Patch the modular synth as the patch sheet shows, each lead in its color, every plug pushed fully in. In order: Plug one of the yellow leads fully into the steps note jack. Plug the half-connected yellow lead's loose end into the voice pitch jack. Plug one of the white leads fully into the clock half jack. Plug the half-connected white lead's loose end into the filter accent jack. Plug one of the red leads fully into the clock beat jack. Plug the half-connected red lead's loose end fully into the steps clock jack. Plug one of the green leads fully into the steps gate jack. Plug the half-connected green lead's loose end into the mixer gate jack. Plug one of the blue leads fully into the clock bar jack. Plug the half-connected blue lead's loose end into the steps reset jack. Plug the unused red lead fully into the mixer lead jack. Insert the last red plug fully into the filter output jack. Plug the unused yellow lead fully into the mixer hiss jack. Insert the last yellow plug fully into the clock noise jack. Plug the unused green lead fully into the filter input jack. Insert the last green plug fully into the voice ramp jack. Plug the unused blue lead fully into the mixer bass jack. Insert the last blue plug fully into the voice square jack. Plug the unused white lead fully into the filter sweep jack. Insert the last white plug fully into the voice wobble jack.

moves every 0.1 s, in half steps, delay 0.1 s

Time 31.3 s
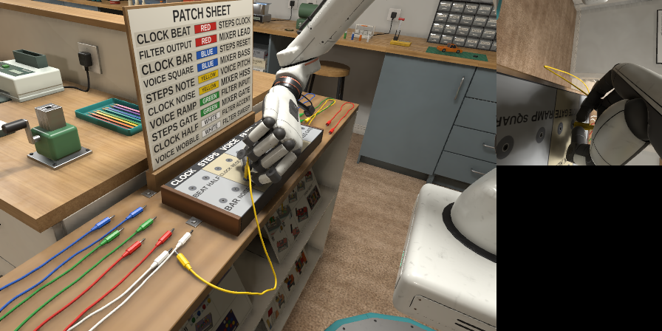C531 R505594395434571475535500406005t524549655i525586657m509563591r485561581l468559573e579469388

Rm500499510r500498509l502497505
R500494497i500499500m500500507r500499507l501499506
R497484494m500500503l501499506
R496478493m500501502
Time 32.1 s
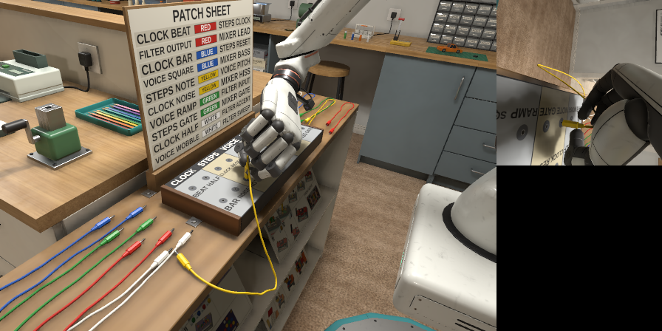C531 R503589393434571476535500406008t524546655i525588657m509562605r486557594l469555584e581467386

hold
hold
Rt500505500i501495500
hold
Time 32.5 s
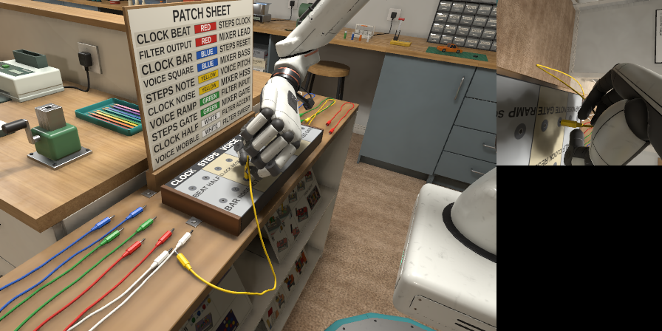C531 R503589393434571475535500406008t524546655i525588657m509561605r486557594l470555585e581467385

Ri501495500
Rt500503500i500495500
Ri500495500
Rt500503500i500495500
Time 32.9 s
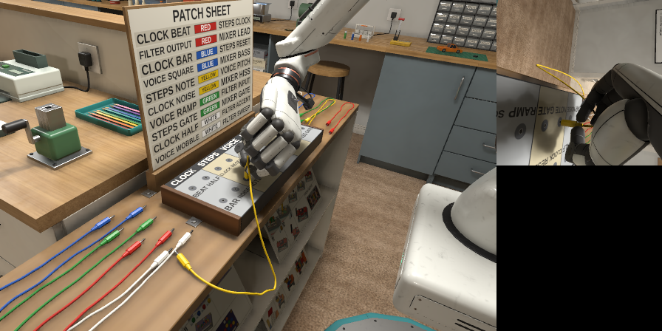C531 R503589393434571475535500406000t524551655i526581657m509562605r486557594l470555585e581467385

Rt500504500i501495500
Rt500499500i500498500
Rt501504497i501495497m500500498r500500498l500501499
Rt502510494i502490493m500500495r500500496l501500496
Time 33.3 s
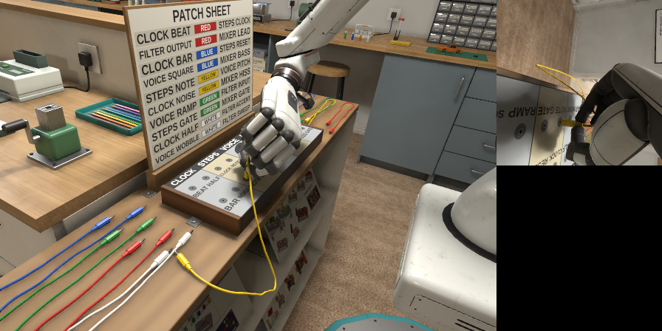C531 R503589393434571475535500406000t524552655i526579658m509562605r486557594l470555585e581467385

Rt502516492i503485491r500500496l501501496
Rt502516493i503485492m500500495r500500496l501501496
Rt502515493m500500495r500500496l501501496
Rt502516492i503485491r500500496
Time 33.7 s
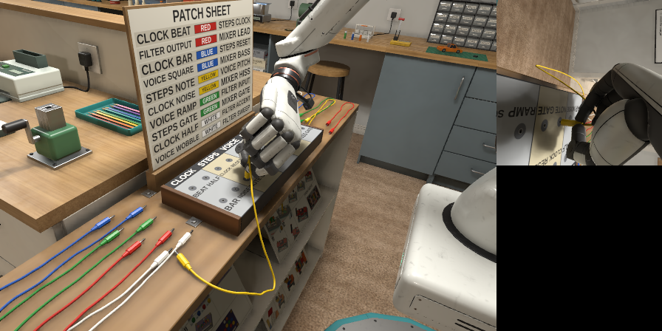C531 R503589393434571475535500406000t525555654i528577656m509562599r486557589l470556580e581467385

Rt502517491i501483490m500500496r500501496l500501497
Rm500500496r500501496l500501497
Rm500500496r500501496l500501497
Rm500500496r500501496l500501497
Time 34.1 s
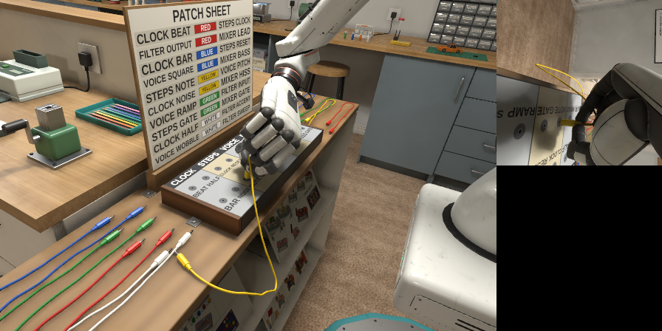C531 R503589393434571475535500406000t524555654i526576656m509562594r486557584l470558576e581467385

hold
Rm500501497r499502498l500501498
hold
R501502501m500502498r499502499l500501499
R501504501
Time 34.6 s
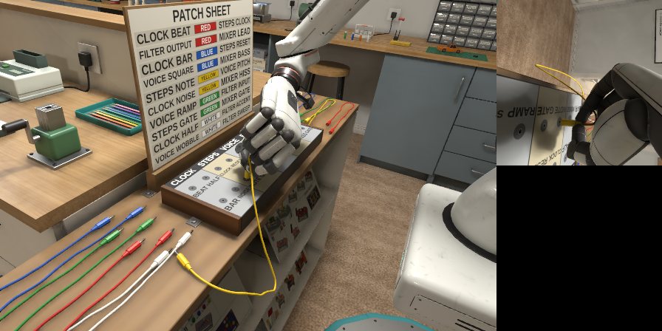C531 R503589393434571475535500406000t524555654i526576656m509563589r486559580l469559573e581467385

R501508501r500502499
R501512501
R501516501
R499520501
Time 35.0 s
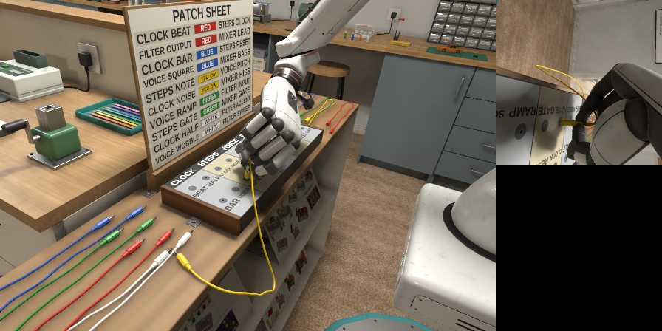C531 R503589393434571475535500406000t524555654i526576655m509564589r486561580l469560572e580467386

hold
R501512501
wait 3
R501506501t503516492i503485492m500500501
R501500501t502508496i501493496m500500503r500499502l501499502
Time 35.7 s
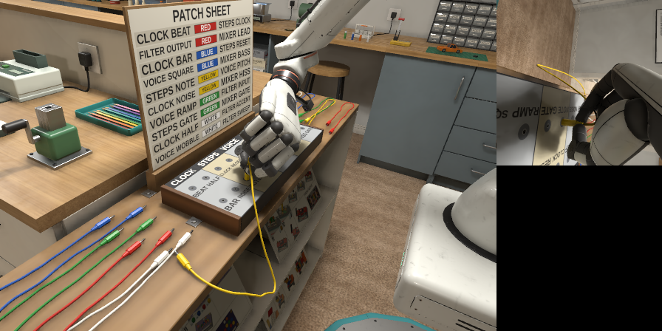C531 R503590393434571475535500406000t524555654i526576655m509564589r486561580l469560572e580467386

R501500501t501497500i500504500m500498510r500497509l501497507
Rt500491501i498511501m500496512r500497512
Rt500490502i498511502m499499512
Rt500492501i499509501r500499506l500500502
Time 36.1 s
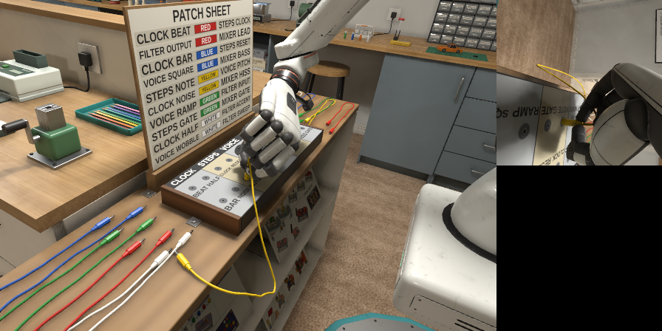C531 R503590393434571475535500406000t524552654i526581655m510561597r486558588l469557578e580467386

Rt500497500i500502500m500500503l500500502
Rt500500499m500500502l500500502
Rl501500502
R503496500t500499500i499501500l501500502
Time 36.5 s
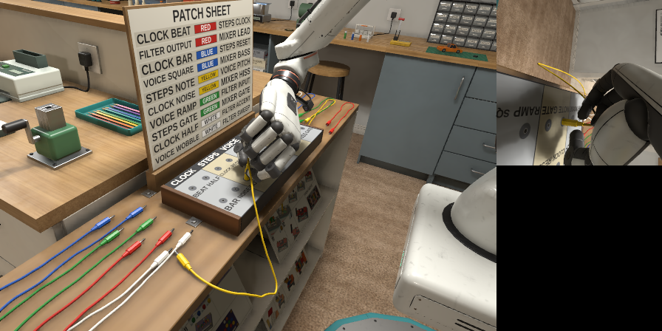C531 R503590394434571475535500406009t524545654i525588656m509561604r486557593l469557581e580467386

R511484503501502501500t500499500l501500502
R521468505503506503500
R524452505507506507500l500499502
R520440500510502507500
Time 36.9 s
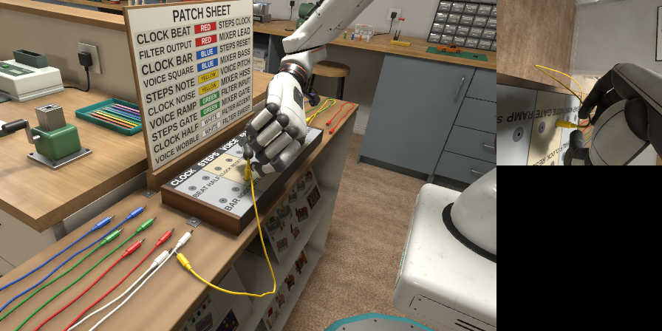C531 R506584395431569480531503405010t524544654i525589657m509561605r486557594l470556583e586463381

R513436490513494504500
R503442480516484502500
R491464470514474495500
R482486464513470488500
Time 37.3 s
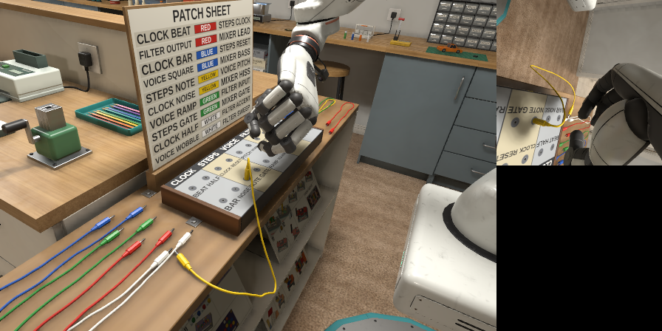C531 R507572391433571480542514410010t524544654i525589657m509561605r486557594l469556584e593459371

R478496463512470486500
R478496460512468486500
R480498461512468486500
R480500461513470488500
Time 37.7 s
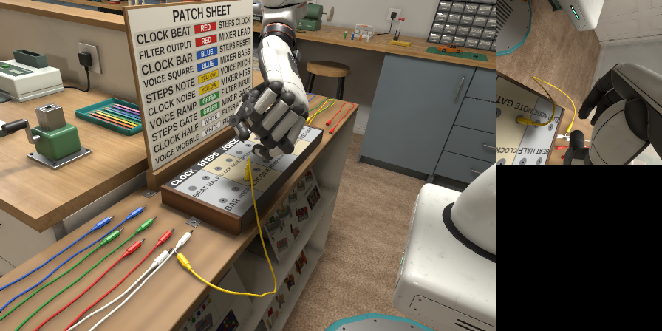C531 R503572383445579473561516422010t524544654i525589657m509561605r486557594l469556584e588460371

R480500461514472489500
R481502460516472488500
R481504460516472488500
R480506459516470488500
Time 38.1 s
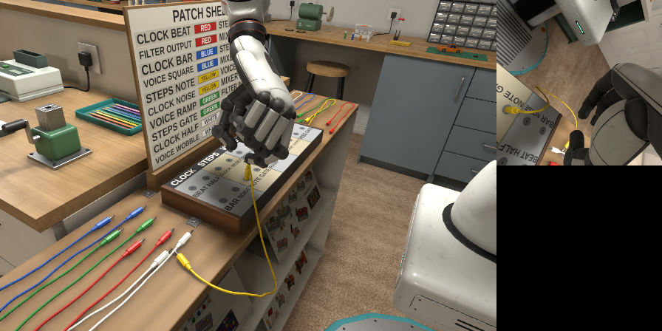C531 R499573373461588473580517442010t524544654i525589657m509561605r486557594l469556584e579462368

R480510459519472488500
R481510460519474488500
R482510459520474489500
R481510457521474490500
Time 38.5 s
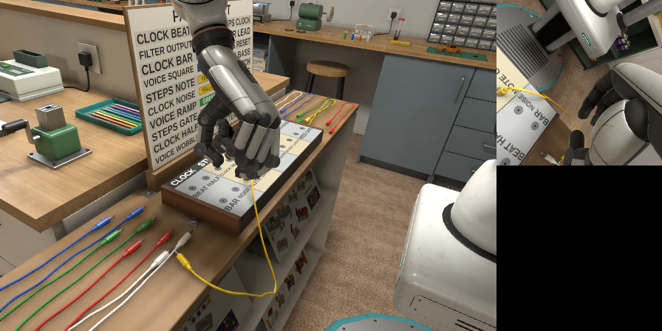C531 R495576365476595479592516464010t524544654i525589657m509561605r486557594l469556584e570466363

R482510456521474490500
R482510456523474492500
R482508456523474495500
R484508454523474495500
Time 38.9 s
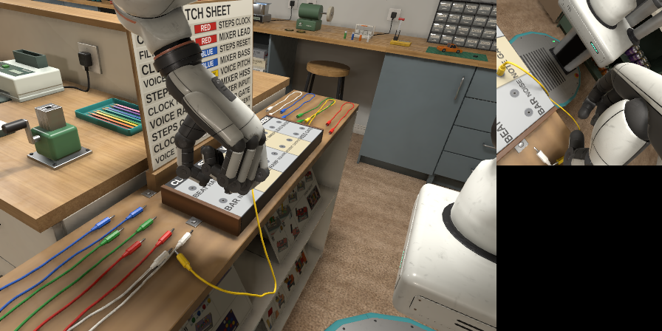C531 R492579357485598491598514483010t524544654i525589657m509561605r486557594l469556584e564468358

R485508456524476496500
R484508454526476498500
R485506453527476499500
R487506454527478499500
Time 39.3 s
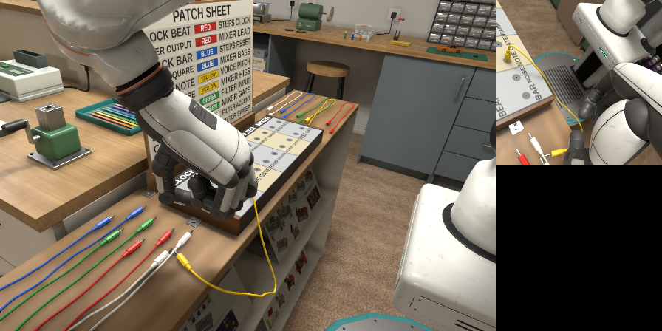C531 R487581346488599509599511507010t524544654i525589657m509561605r486557594l469556584e557474346

R487506454527478499500
R485514456525478500500
R488536462524480499500
R491556470520484495500
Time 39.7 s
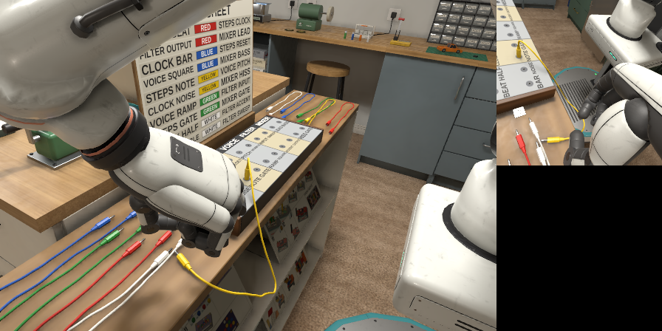C531 R484585338487595527597506525010t524544654i525589657m509561605r486557594l469556584e551480335

R495558483513492493500
R497548494506496494500
R501524501
R503506500
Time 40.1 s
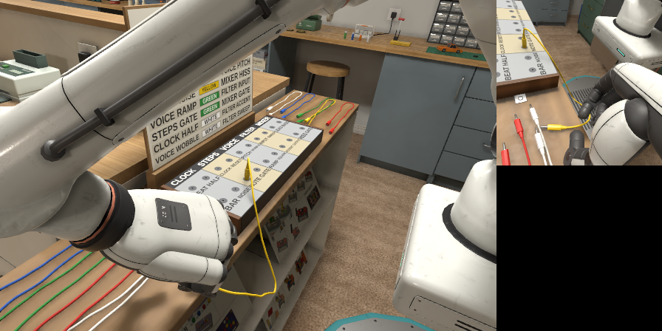C531 R483596336490594533595499530010t524544654i525589657m509561605r486557594l469556584e545488331

hold
R503498500
R501500504
R503510517
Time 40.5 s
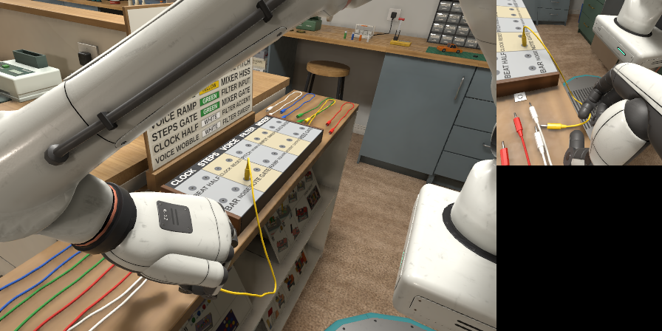C531 R483595336490594532595500530010t524544654i525589657m509561605r486557594l469556584e545488331

R502520531
R501526535500500503500
R501526530
R502524523500498500500
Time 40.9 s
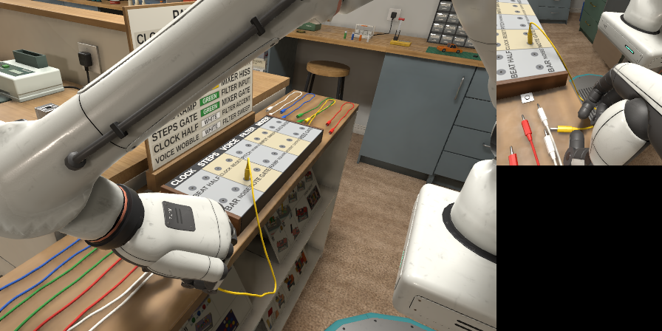C531 R483600342489594532595501530010t524544654i525589657m509561605r486557594l469556584e545488333

R503522514
R501522504500500500500
R500520503500502500500
R500512503
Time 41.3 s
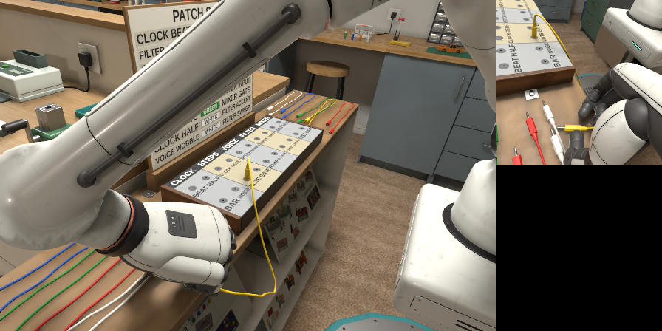C531 R483606344490594532595500530010t524544654i525589657m509561605r486557594l469556584e543490334

R501502501500500500500
hold
hold
Rt500500501i500500501
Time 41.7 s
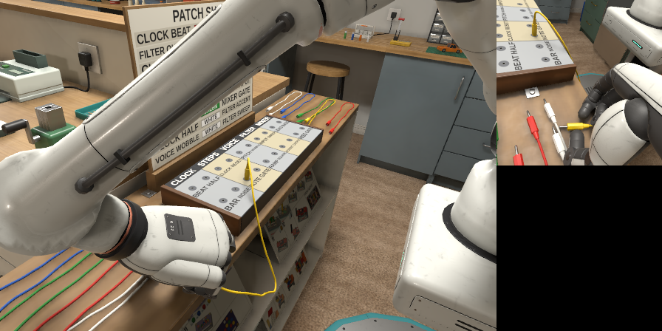C531 R482607345490594532596500530010t524544654i525589656m509561605r486557594l469556584e542491334

Rt500505501i500496501
hold
R504500501t500504500i501495500
Rt500503500i501495500
Ri501495500
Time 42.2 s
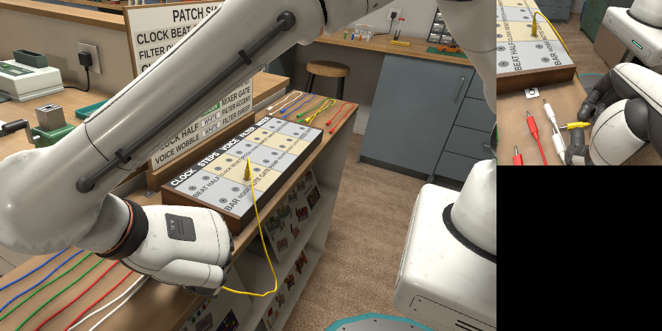C531 R483607345490594532595500530003t525549655i525585657m509561605r486557594l469556584e542491334

Rt500502500i500495500
Rt500503500i499500500
Rt500499500i500499500
Rt500501499i500498499m500500498r500500498l501500499
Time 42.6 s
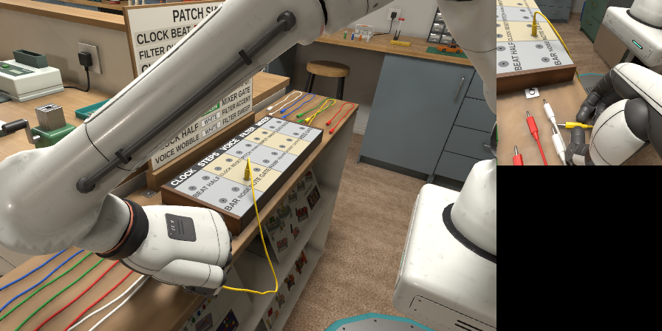C531 R483607345490594532595500530000t525551655i526581657m509561605r486557594l469556584e542491334

Rt500501498i501496498m500500495r500500496l501501496
R501496501t500503499i501496498r500500496
R501492501m500500495r500500496l501501496
R501486499t500501500i500499500m500500496r500500496l500501497
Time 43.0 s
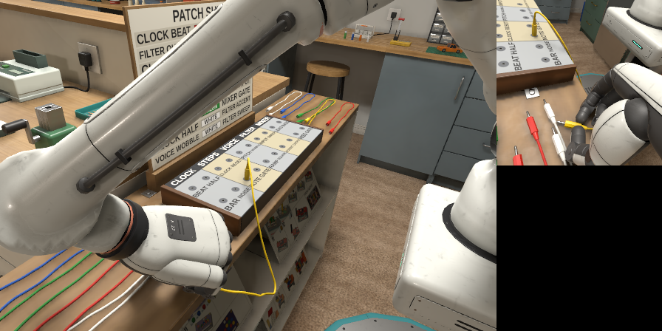C531 R483607345490594532595500530000t525552654i527578655m509562600r486557590l470557581e542491334

R501482499t500501500m500500496r500501496l500501497
R503478497m500501497
R506478494i500499500m500501499r500502499
R506478492
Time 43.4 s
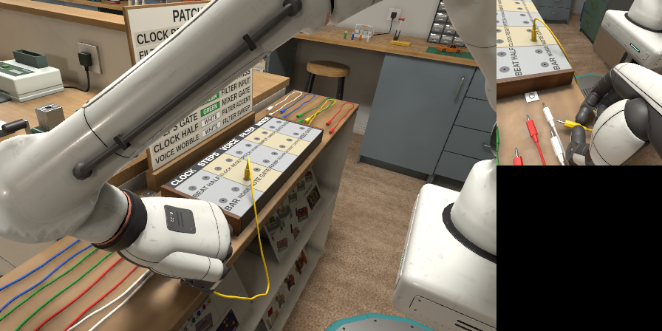C531 R483603344490594532595500530000t525552654i526578656m509562596r486558586l469558578e543489334

R504480490m500500501
R504484493t500502500
hold
hold
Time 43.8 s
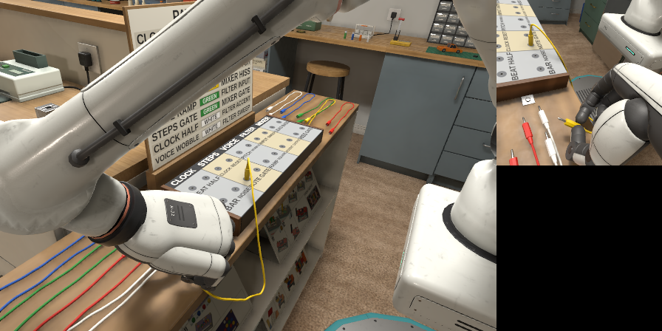C531 R483599342490594532595500530000t525553654i526579656m509562596r486559586l469558578e545488333

Ri500498499
hold
R503484500499500501500t500503498i500497499m500500499r499500499
R506460500496502504500i501496499m500500498r499501498l500500498
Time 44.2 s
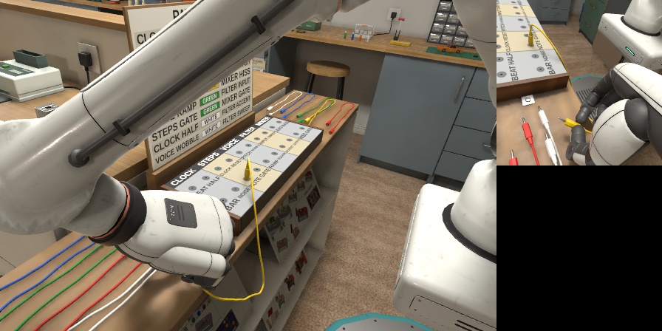C531 R483599342490594532595500530000t525553655i526579656m509562596r486559586l469558578e545488333

R507432502490504510500t501504498m500501496r499501497l500501497
R508410506487506512500r500501496
R511400514484510515500t501505498i501495497m500501496l501501497
R512406527480516514500t501506498i501494497r500501497
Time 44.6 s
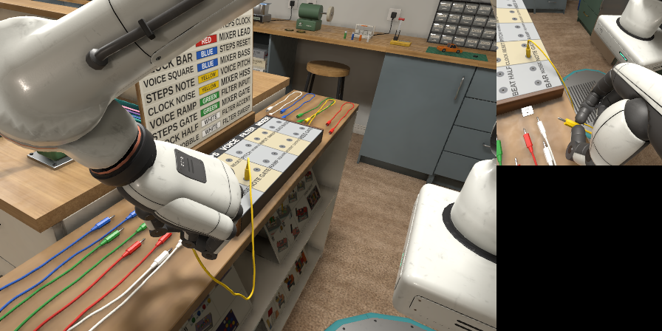C531 R484583343483595525596510526000t525553654i526578657m509563592r486560582l469559575e553478337

R511420543476520512500t501507497i501493496m500501497l500501498
R509442555474524508500i501492496r500501498
R510460560474526505500t501509496
R509466561474526505500
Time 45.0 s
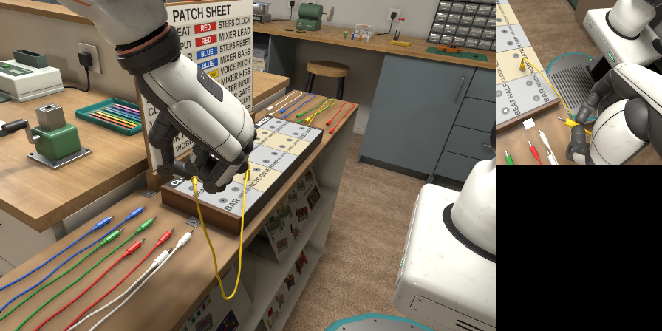C531 R486568351477597511597522507000t525553654i526578657m509564589r486560580l469560572e565468347

R510472562476526507500i502491495
R512478564476526507500
R510480565477526508500
R510484565477526508500
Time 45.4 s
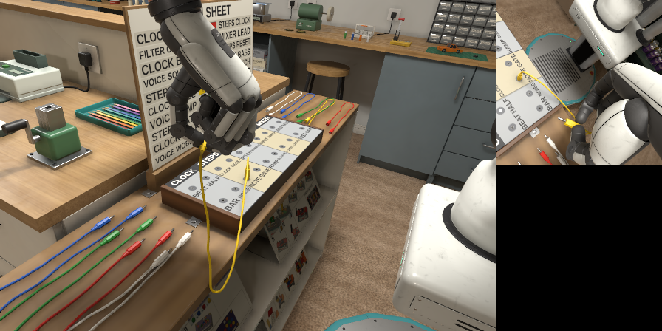C531 R487563364473596497595526483000t525553654i527578657m509564589r486561579l469560572e571464356

R512490564477526508500
R512496564477526508500
R513498565476526509500
R513498562477526511500
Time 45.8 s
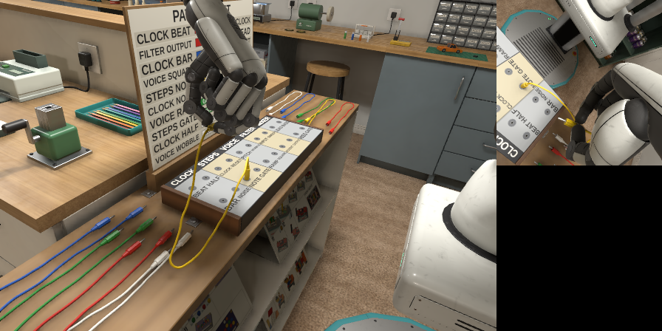C531 R489561378465593487587527459000t525553654i527578657m509564589r486561579l469560572e575463364

R513500562480526511500
R514500561480526511500
R514502561480526514500
R513502562480526514500
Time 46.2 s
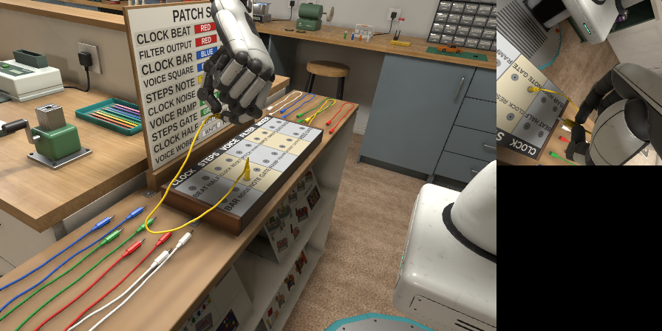C531 R491561393452585479572525435000t525553654i527578657m509564589r486561579l469560572e579463373

R513500562481528512500
R514502561483528514500
R514502561483528517500
R514502561483526517500
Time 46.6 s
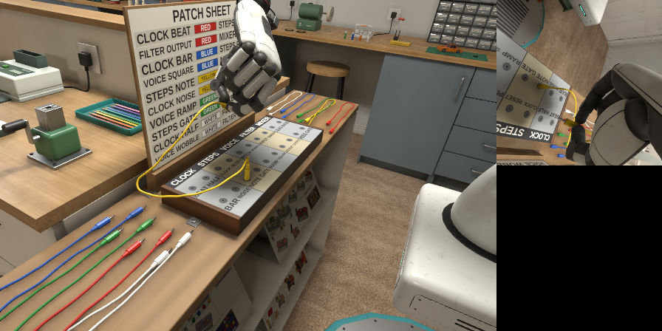C531 R492561405441577478557521420000t525553654i527578657m509564589r486561579l469560572e581464378

R514506558484526515500
R512514550486524514500
R508526537487518510500
R505538526489512503500
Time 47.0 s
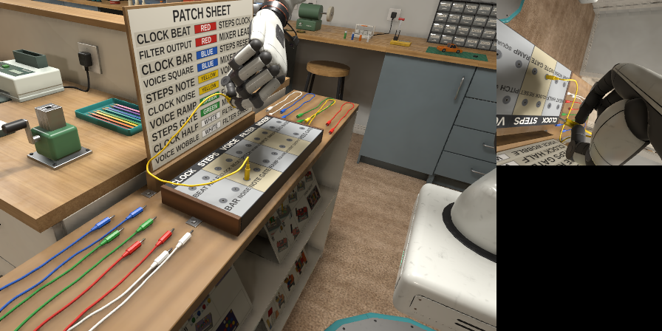C531 R494564418428567481537514408000t525553654i527578657m509564589r486561579l469560572e583466387

R503548514490506498500
R501550504492502494500
R501550501493500493500t502508497i501492496
R500550500494500494500t502507497
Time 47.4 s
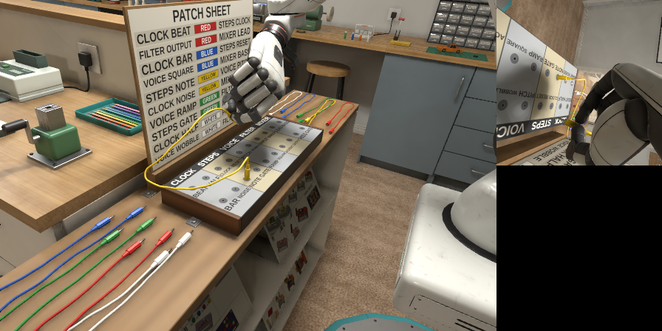C531 R494575420430568478535506407000t525553655i526578657m509564589r486561579l469560572e579472394

R501548499494502494500t501504498i500495497r499501499
R501544499494502494500r499501500
R501530501496500496500t501506497i501494497
R501512501t501504498i501496498
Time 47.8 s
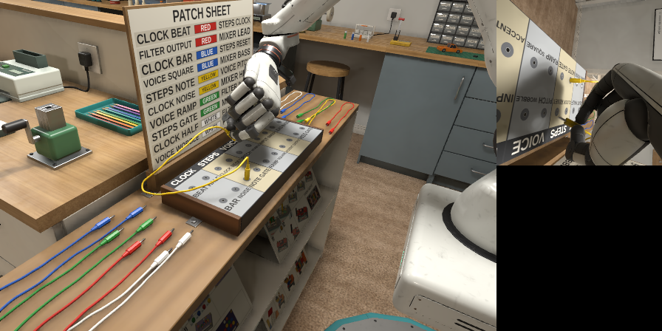C531 R494585420433570475535500406000t525553655i526578657m509564589r485561580l468560572e575477399

hold
R503498497m500500501
Rl501499501
Rr500500501
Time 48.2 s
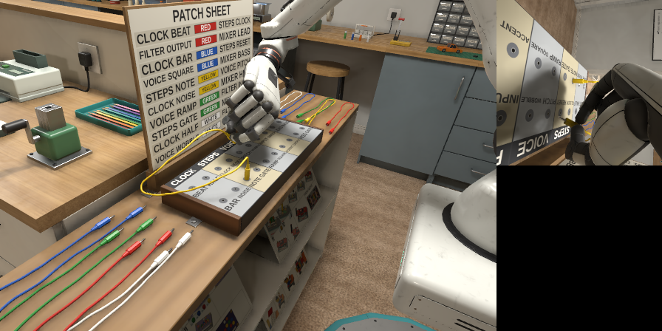C531 R494585420433570475535500406000t526553655i526578657m509564590r485561580l469559573e575477399

hold
R500498497
hold
R501498499499500501500
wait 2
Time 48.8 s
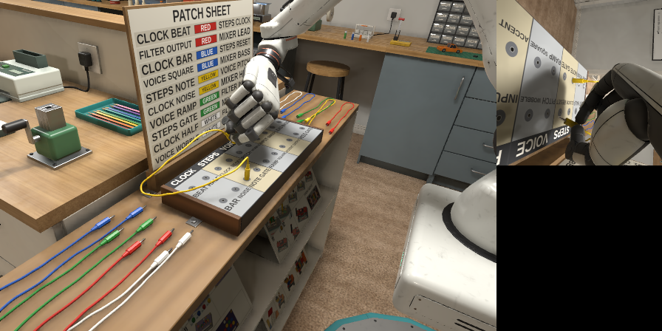C531 R494585420433569475535500406000t526553655i526578657m509564590r485561581l469559573e574477399

hold
R501506501
R501514504
R501516504
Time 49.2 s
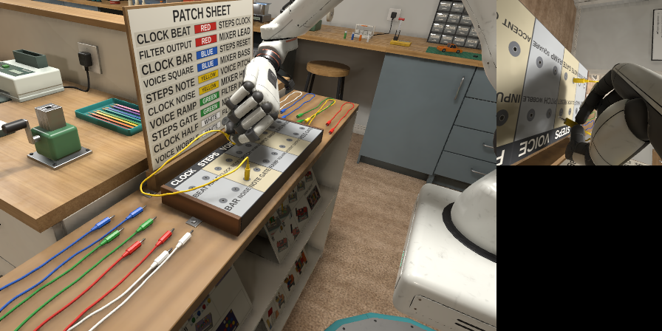C531 R494586420433569475535500406000t526553655i526578657m509564590r485561581l469559573e574477400

R501514501
hold
hold
hold
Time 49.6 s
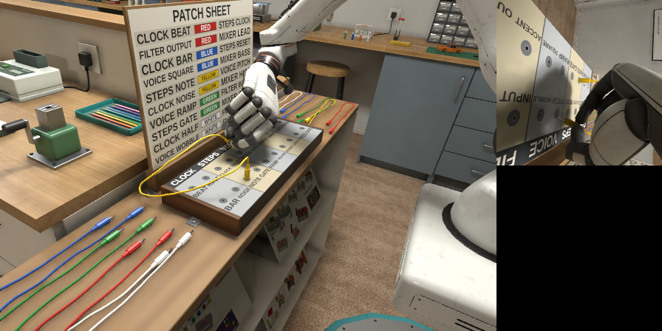C531 R494589421432569475535500406000t526553655i526578657m509564590r485561581l469559573e573479401

R504498496
R506498494
hold
R504498499
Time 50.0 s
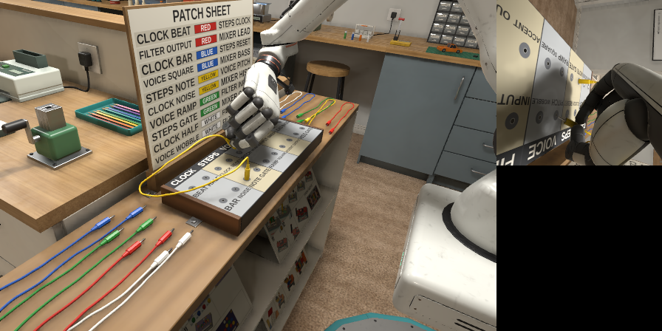C531 R494589420432569475535500406000t526553655i526578657m509564590r485561581l469559573e574478401

R506500500
R506500500
R506502500
R507502502
